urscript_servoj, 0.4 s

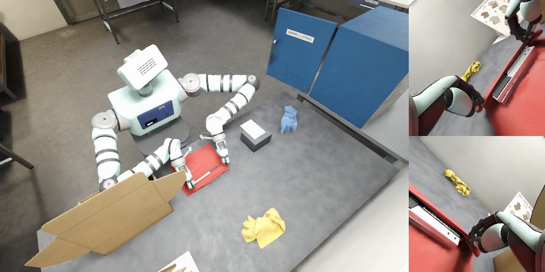R joints 88 38 -77 124 79 -135 156, 489 -33 42, 28 -4 -96, 95 -13 28, 0, tips 14 39 102, 21 46 104, 5 45 103. L joints 80 76 -77 141 48 -81 112, 480 162 42, 27 -6 -96, -94 19 -28, 0, tips 11 -40 101, 17 -46 104, 2 -46 104. Torso joints 175. Base. Camera 884 -138 925, -54 28 -79, 54 84 -7
servoj([1.5404, 0.6582, -1.3488, 2.1673, 1.3717, -2.3478, 2.7237]) # right
rq_move(255) # right
set_thumb([0.014, 0.039, 0.102]) # right
set_index([0.021, 0.046, 0.104]) # right
set_middle([0.005, 0.045, 0.103]) # right
servoj([1.3878, 1.3281, -1.3446, 2.4536, 0.8384, -1.4086, 1.9589]) # left
rq_move(255) # left
set_thumb([0.011, -0.040, 0.101]) # left
set_index([0.017, -0.046, 0.104]) # left
set_middle([0.002, -0.046, 0.104]) # left
set_torso([0.175])
set_base([0.000, 0.000, 0.0000])

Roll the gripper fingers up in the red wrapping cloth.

servoj([1.5388, 0.6562, -1.3610, 2.1844, 1.3906, -2.3753, 2.7605]) # right
set_thumb([0.016, 0.061, 0.089]) # right
set_index([0.016, 0.030, 0.096]) # right
set_middle([0.004, 0.039, 0.101]) # right
servoj([1.3734, 1.3340, -1.3477, 2.4744, 0.8282, -1.4245, 1.9715]) # left
set_thumb([0.016, -0.061, 0.090]) # left
set_index([0.016, -0.030, 0.097]) # left
set_middle([0.004, -0.039, 0.100]) # left
